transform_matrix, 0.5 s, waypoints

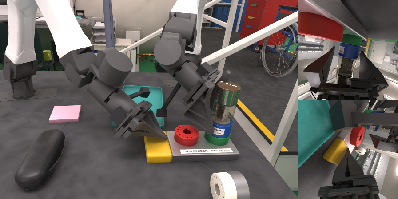R 415 61 32, 60 61 -52, 14 57 81, 0. L 435 182 65, 71 52 -47, -59 80 0, 75. Camera 803 -111 348, -84 28 -46, 29 96 5
right matrix: -0.790 0.139 0.597 0.415 0.558 0.566 0.607 0.061 -0.253 0.813 -0.525 0.032; gripper: 0.000
left matrix: -0.378 -0.594 0.710 0.435 -0.281 0.804 0.523 0.182 -0.882 -0.002 -0.471 0.065; gripper: 0.075

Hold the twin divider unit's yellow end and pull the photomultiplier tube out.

right matrix: -0.790 0.140 0.597 0.415 0.559 0.565 0.607 0.061 -0.252 0.813 -0.525 0.032
left matrix: -0.383 -0.593 0.709 0.436 -0.277 0.805 0.524 0.187 -0.881 0.004 -0.473 0.064; gripper: 0.046
